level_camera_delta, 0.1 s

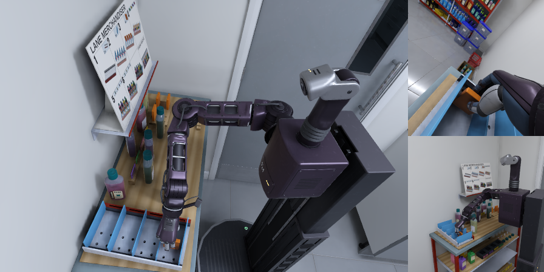R -6 874 314, 2 100 -3, -17 -3 -99, 7, tips 12 27 104, 19 46 105, 5 47 105, -9 36 47, -19 35 43. Base. Camera 954, 9 73 68, 99 -12 0

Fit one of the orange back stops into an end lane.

R500499500500500500493t502512496i499492497m500497499r500500500l501499500 B500500500
